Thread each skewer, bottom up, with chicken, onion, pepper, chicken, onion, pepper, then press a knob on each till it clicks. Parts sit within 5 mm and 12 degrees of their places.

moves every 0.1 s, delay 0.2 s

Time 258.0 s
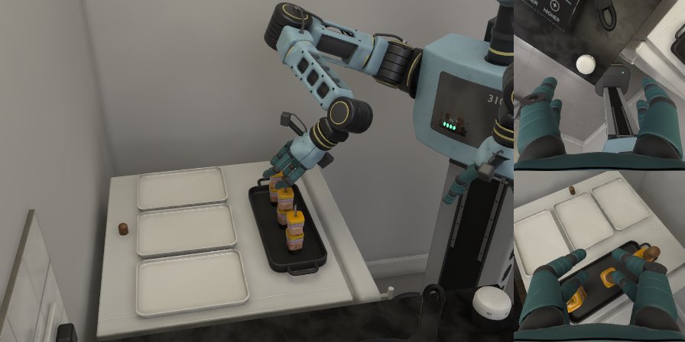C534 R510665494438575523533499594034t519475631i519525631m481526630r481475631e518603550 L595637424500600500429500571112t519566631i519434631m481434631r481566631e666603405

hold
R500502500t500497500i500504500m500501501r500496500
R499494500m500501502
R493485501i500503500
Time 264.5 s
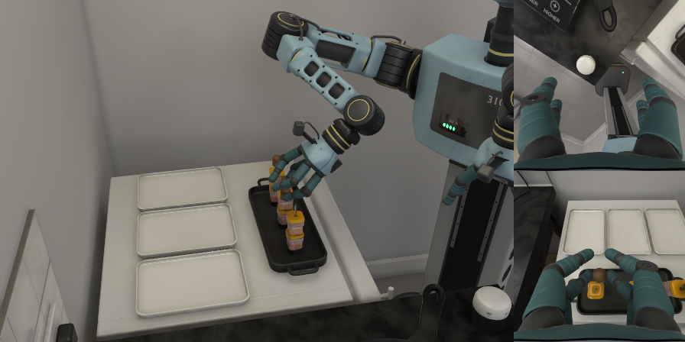C534 R515661477427567487482501598014t519485631i519515631m481517631r481483631e517607547 L595637424500600500429500571112t519566631i519434631m481434631r481566631e666603405

Rr500510497
hold
R501500501m500490496
Rm500489496
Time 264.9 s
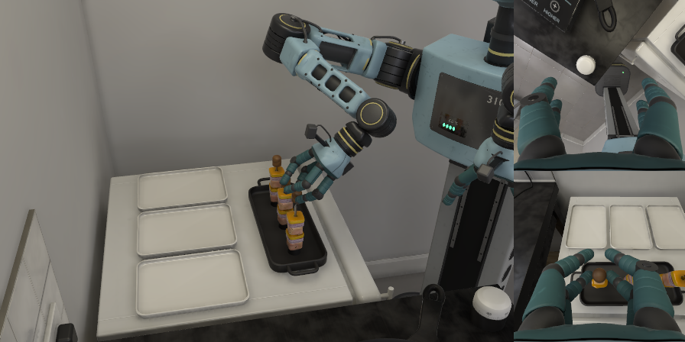C534 R517663476427567486482500598014t519485631i519515631m481517631r481483631e517607545 L595637424500600500429500571112t519566631i519434631m481434631r481566631e666603405

Rr500511497
Rr500511496
hold
R500501501m500489496r500512496
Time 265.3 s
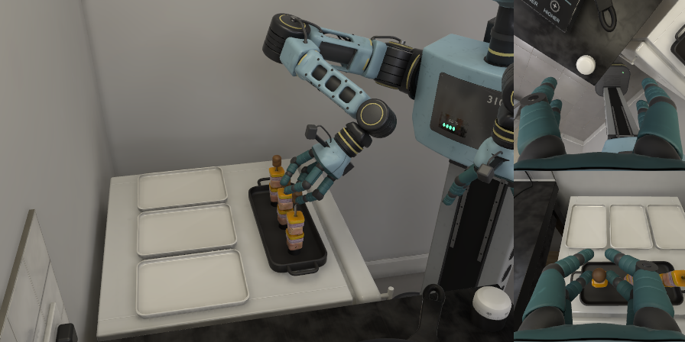C534 R517663476427567486482500598014t519485631i519515631m481516631r481483632e517607545 L595637424500600500429500571112t519566631i519434631m481434631r481566631e666603405

R499504501500500499500
R499508501
R499512501m500488496
R500514501
